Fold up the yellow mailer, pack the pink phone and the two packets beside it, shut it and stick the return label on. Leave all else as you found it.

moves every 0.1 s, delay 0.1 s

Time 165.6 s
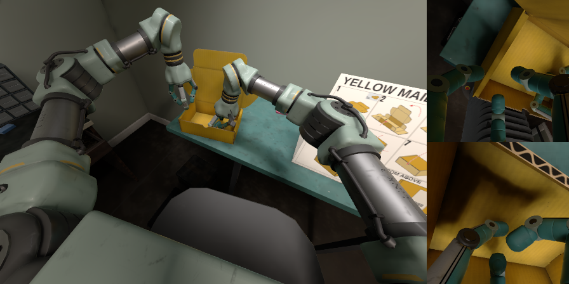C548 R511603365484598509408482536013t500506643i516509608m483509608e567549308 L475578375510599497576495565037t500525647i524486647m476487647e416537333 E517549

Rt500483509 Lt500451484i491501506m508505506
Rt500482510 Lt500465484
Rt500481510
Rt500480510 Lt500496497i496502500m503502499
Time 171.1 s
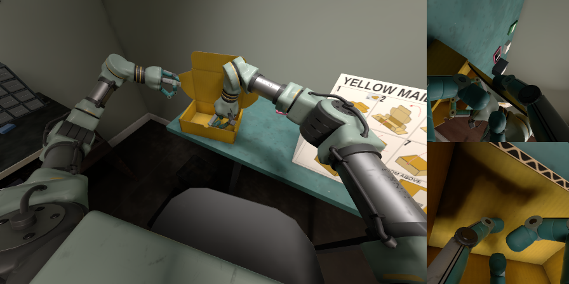C548 R510602365484598509408482535009t500500646i516509608m483509608e568549308 L470571395589538524499448586010t500502648i516490608m484490608e398573319 E517549

L519498465496503499500t500497498
L530498473496504499500t500496497
Rt500479509 L537498484496503499500t500496497
L542499496496503499500t500496498
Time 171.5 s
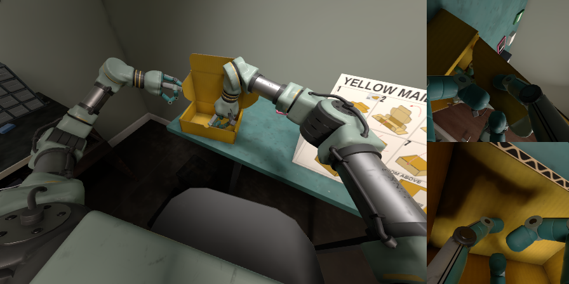C548 R511602365484598509408482535009t500500646i516509608m483509608e568549308 L474571385590538521500452588010t500501647i516490608m484490608e393575314 E517549

Rt500480509 L542499508496503499500
L539500517497503499500
Rt500480509 L530500519497503500500
Rt500480509 L519500514t500502501
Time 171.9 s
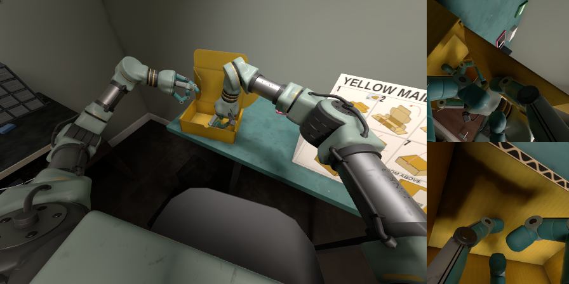C548 R511602365484598509408482535009t500501646i516509608m483509608e568549308 L486571387591537516502455589012t500496644i516490608m484490608e400576319 E517549

L500499502t500503502
L477499487500500502500t500504502
L456498481500499505500t500504503e469494480
L442497485499499508500t500504502
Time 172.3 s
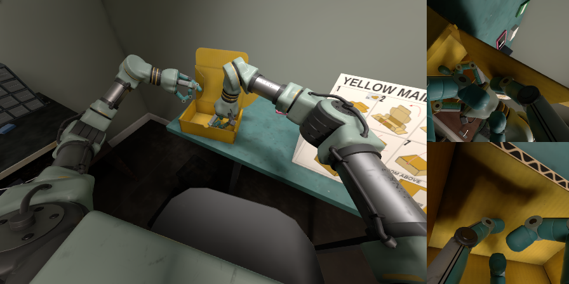C548 R510602365484598509408482535010t500501646i516509608m483509608e567549308 L485571387591538514504456590011t500498645i516490608m484490608e403575322 E517549

L440495490494498512500t500503502
L443493492486495516500t500501500
L453491488475489519500t500499500
L465488483463481520500t500499499
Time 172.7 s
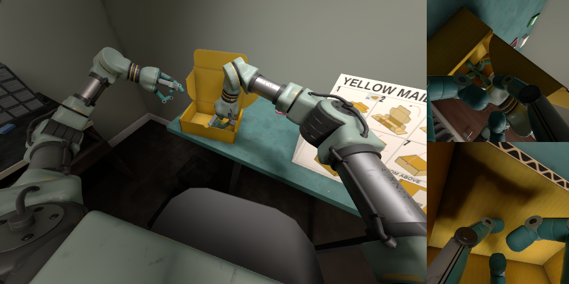C548 R511602365484598509408482535010t500501646i516509608m483509608e568549308 L467570384585551514506464593010t500501647i516490608m484490608e393569316 E517549

L477489483464479517500
L488492487474484512500
L495496493
hold
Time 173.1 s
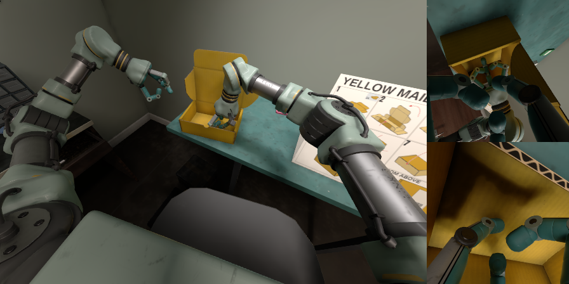C548 R510602365484598509408482535010t500501646i516509608m483509608e568549308 L459568379572569508490498600009t500500646i516490608m484490608e390558316 E517549

hold
L501499500500500500500
R502507499
R501498499
R501486499 L503500498498498501500
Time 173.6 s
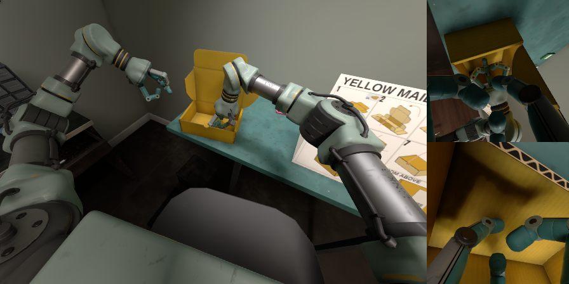C548 R511602365484598509408482535009t500501646i516509608m483509608e568549308 L458568379571570508489500599009t500500646i516490608m484490608e390557317 E517549

R502467497 L510503491487489507500
R505450494500499500500t500484506 L519506482475477515500
R513439489504494502500t500501500 L528509475467467521500
R524441483509487504500t500515494 L532510473465460525500
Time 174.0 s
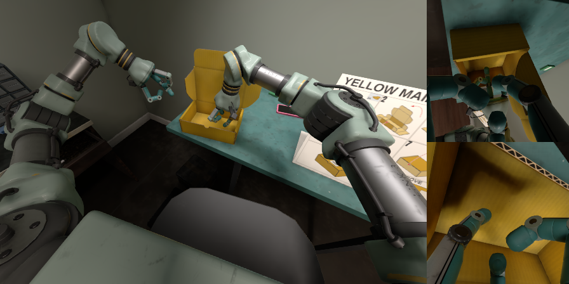C549 R511592364485598508408483535022t500481654i516509608m483509608e568544307 L461570375564576505476514596009t500500646i516490608m484490608e391556317 E517549

R539455478517478507500t500517493 L538512477467457526500
R551469474524470508500 L545513483471456527500
R558480475530464506500t500506497 L555515493477457527500
R558484478535460501500 L562517502483461526500
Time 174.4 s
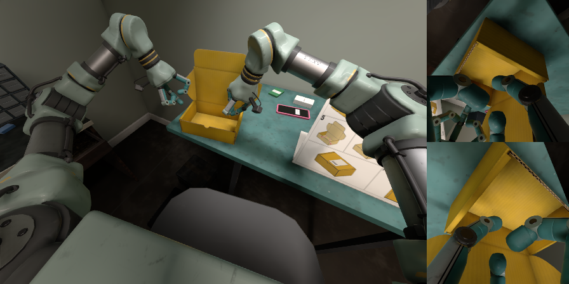C548 R522578358475594521404472509010t500498648i516509608m483509608e586538302 L472575369539592499431530566009t500500646i516490608m484490608e401552325 E517549

R552486488539458493500 L559523507489467523500
R545488498541457486500 L549529507493475518500
R537490508543457478500 L531538505496484512500
R531491515543459472500 L516544502
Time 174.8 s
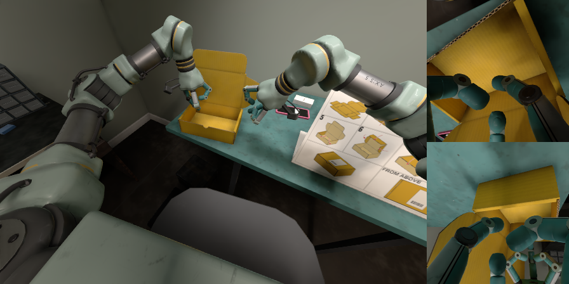C548 R538574356465582545411487456009t500500647i516509608m483509608e610543289 L489582371516599496407516533009t500500646i516490608m484490608e422548336 E517549

R528492521543461467500 L505548500e509536500
R527493527542466465500 L501548499e502537497
R525495538537474472500 L500541499
R520498546529483481500 L501532499
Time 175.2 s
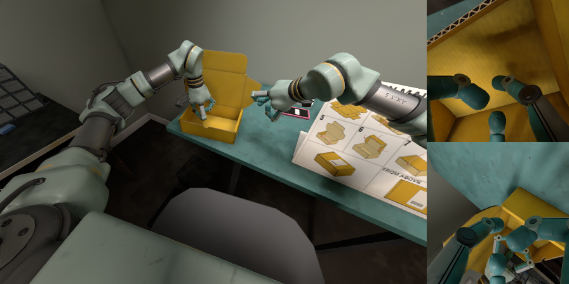C548 R547572364468567567441541430009t500500647i516509608m483509608e619544281 L491598371513599495405514529009t500500646i516490608m484490608e427557337 E517549

R501500542518492491500 L501519499
R482500528
R473498504 L500507498500500500500t500503502
R475499482501500501500
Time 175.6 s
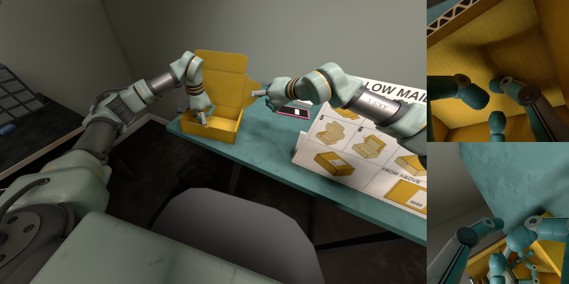C548 R548571377468557576455561435009t500500647i516509608m483509608e618548283 L491603372513599496405514529012t500496643i516490608m484490608e427562337 E517549

R482499467502498504500 Lt500505504
R484499462503496509500e513513487
R479499467504494513500e511522488 Lt500507506
R471499476504493516500 L502505498t500509507
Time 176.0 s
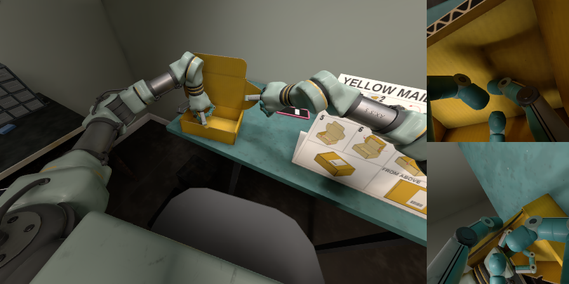C548 R541571368464553577453561436010t500498648i516509608m483509608e618550283 L491603372513599496405514529014t500493642i516490608m484490608e427562336 E517549

R465500490503492518500 Lt500511507
R462501503502492518500t500504498 Lt500512507
R463501516502492515500t500507497 Lt500513507
R464501526501493511500t500508496 Lt500514508m499500500
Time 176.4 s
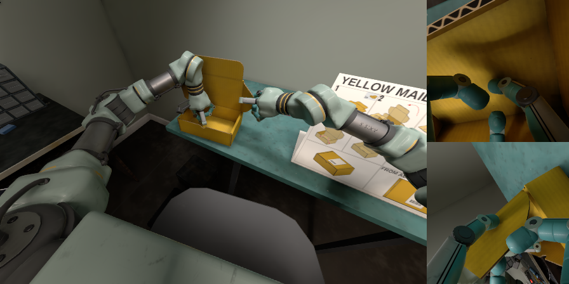C548 R532571365450542575447554434015t500493650i516510607m483510609e618559282 L491602372513599496405514529012t500495644i516490608m484490608e426562337 E517549

R469501534501495506500i501500502 Lt500514508
R475500535t500510495e473500522
R482500526t500511494m502498499 Lt500513507
R487500512t500511495
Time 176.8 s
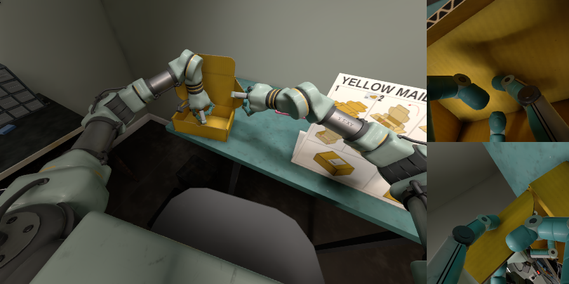C548 R525571375444538574446551433014t500495649i517509608m482511609e611564287 L491602373513599497405514529009t500500647i516490608m483490608e426561337 E517549

R498500487499499500500t500511495
R508499465497499499500t500510495i499501501m502497499 Lt500511505
R523499455494499497500t500512494i498502501
R537497452491499494500i497502500m502496497e540477467
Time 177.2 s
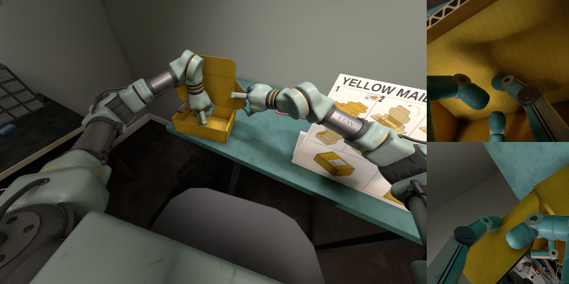C548 R527571371444539573447551432014t500496648i518508609m483512610e612563287 L492602371513599496405514529010t500499646i516490608m485490608e427561337 E517549

R543495454485502493500t500512493
R540492453479506494500t500510494i498502499 Lt500515508m498501501
R526488450472512497500i500500499m502497497 Lt500516508
R512485450468519499500m500501500 Lt500516508m498501501
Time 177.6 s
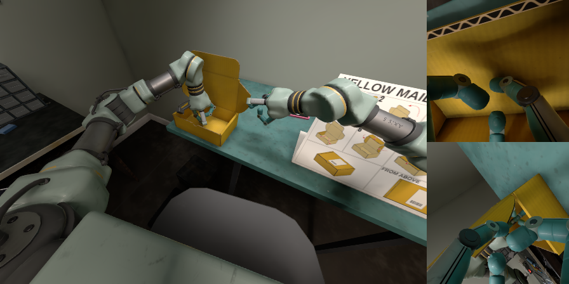C548 R539570357449553568448543426014t500508642i516510609m484508607e623555278 L492602372514599496405514529011t500497645i516490608m484490608e426562337 E517549

R502483449466525501500t500493504m499502501 Lt500517508
R498482449467528501500t500491505e487446509 Lm498500500
R498482449468531500500 Lt500518508
R498482452471531498500t500496502 Lt500519509
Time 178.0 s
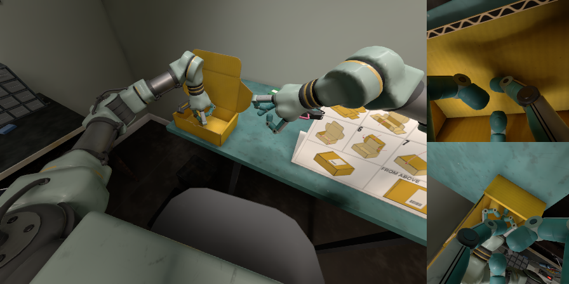C548 R541566340464575556429517432011t500503645i516510609m484509608e624540277 L492602372514599496405514529011t500497645i516490608m483491608e427562337 E517549

R498487465479524498500
R498492480 Lt500519509
Lt500520509
Lm499499500
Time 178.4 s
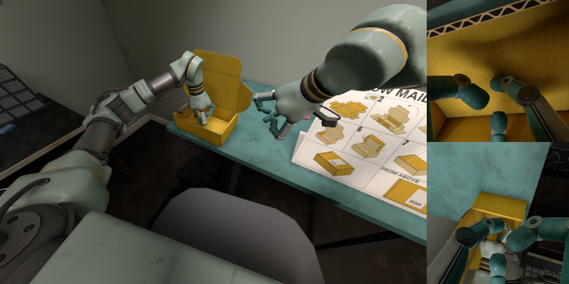C548 R541563329478586545414505449009t500500646i516510609m484509608e619527280 L492602372514599496405514529011t500498645i516490608m483491608e427562337 E517549

Lt500521509
hold
R500499500
Lt500521509m500499501
R499499501 Lt500522509
R499499502
hold
Lm500499500
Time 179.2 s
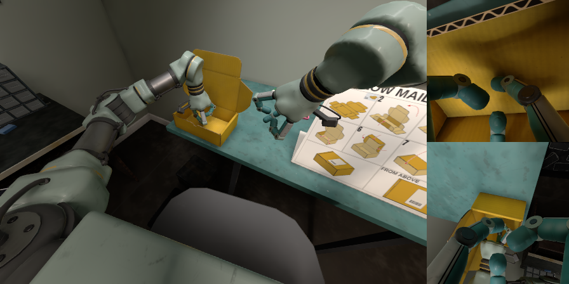C548 R541562329478587545414505449009t500500646i516510609m484509608e618526280 L492602372514599496405515529010t500499645i516490608m483490609e427562337 E517549

hold
hold
R501505514509493502500
R502510528518486504500
R503516541526481505500
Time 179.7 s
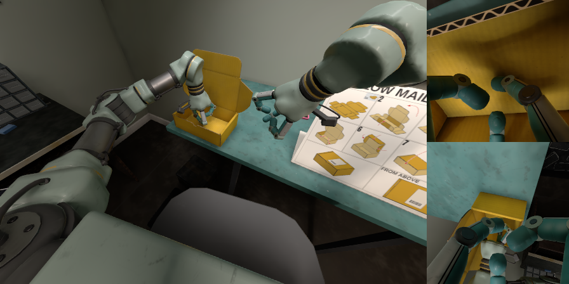C548 R541562330477586546415505448009t500500646i516510609m484509608e618526280 L492602372514599496405515529010t500499645i516490608m484490609e427562337 E517549

R504517545530480505500 Lt500521510m500501500
R504518546533481504500
R505518547534483504500
R508516550533486504500 Lt500522509
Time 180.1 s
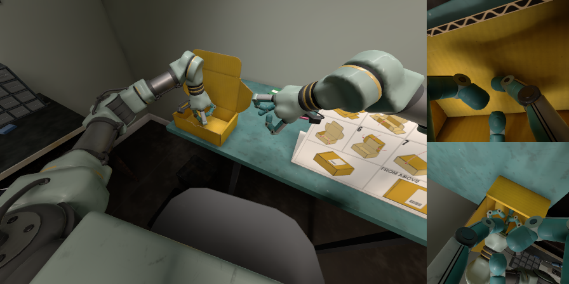C548 R541567344462568562426518435009t500500646i516510609m484510608e624542277 L492602372514599496405515529010t500499646i516490608m484490608e427562337 E517549

R509513553530490505500e503554490 Lt500523509m499500500
R497509548522494504500e490540505
R480505537e481523518 Lt500523509
R468501512
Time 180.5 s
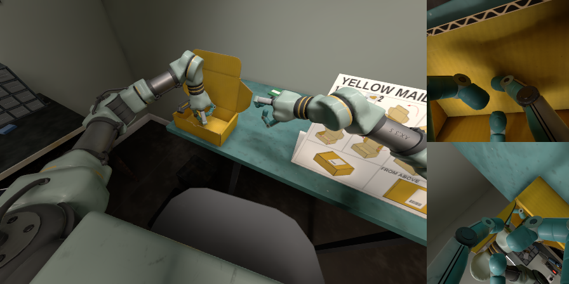C548 R543571360450544575434537435009t500500646i516510609m484510608e626559274 L492602372514599496405514529010t500499646i516490608m483491608e427562337 E517549

R466500490502500501500 Lt500524509
R466500477500500502500
R465500478
R461499490500499503500
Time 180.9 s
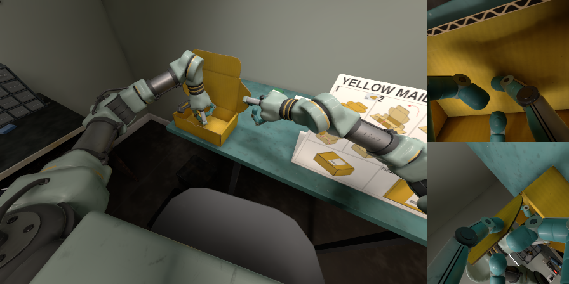C548 R534572361449539576434539436010t500499647i516510609m484510608e621563279 L492602372514599496406515529010t500499646i516490608m483491608e427562337 E517549

R459499505500498502500e473505524
R463499520500498502500t500503499e470502526 Lt500523508
R470499532e471498525
R481500539e475497521
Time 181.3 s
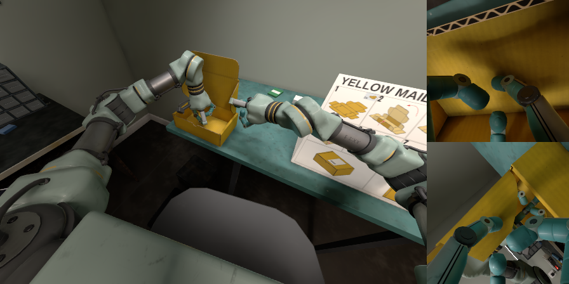C548 R522571360447538576434537435010t500499647i516510609m484510608e614566285 L492602372514599496405515529009t500499646i516490608m484491608e427562337 E517549

R490500541 Lt500522509
R497500531
R500499515 Lt500521509
R503499488499500500500t500498501 Lm501500500
